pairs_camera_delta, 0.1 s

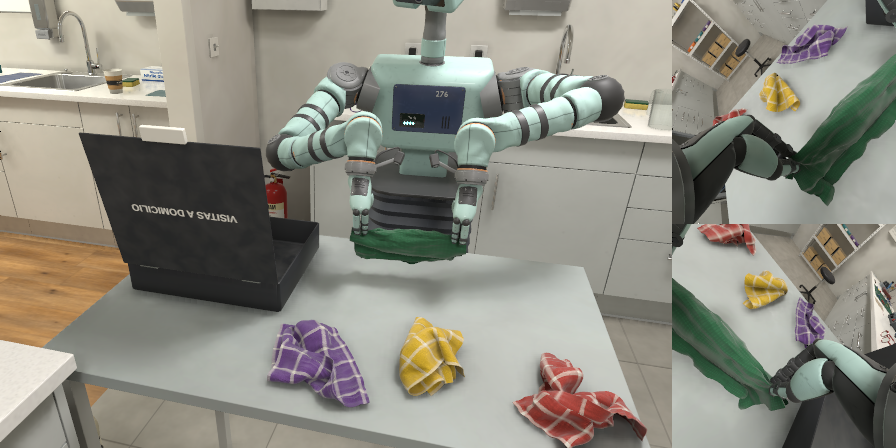R 57 12 1088, 4 79 62, -20 61 -77, 0, tips 12 32 105, 18 41 105, 4 41 106. L 251 30 1052, 3 79 62, 20 -61 77, 0, tips 13 -30 105, 19 -41 105, 4 -39 105. Base. Camera 598, 1 -90 -43

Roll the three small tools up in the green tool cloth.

R: position x=-1 y=+6 z=-2 rotation rx=-4.1 ry=-0.4 rz=+0.7 grip=+1 thumb thumb_x=+2 thumb_y=+20 thumb_z=-8 index index_x=-1 index_y=-13 index_z=-6 middle middle_x=+1 middle_y=-6 middle_z=-3 | L: position x=+0 y=+7 z=-2 rotation rx=-4.0 ry=-0.4 rz=+0.6 thumb thumb_x=+1 thumb_y=-21 thumb_z=-9 index index_x=-3 index_y=+12 index_z=-5 middle middle_x=+0 middle_y=+5 middle_z=-3 | base forward=+0 left=+0 turn_left=+0.0
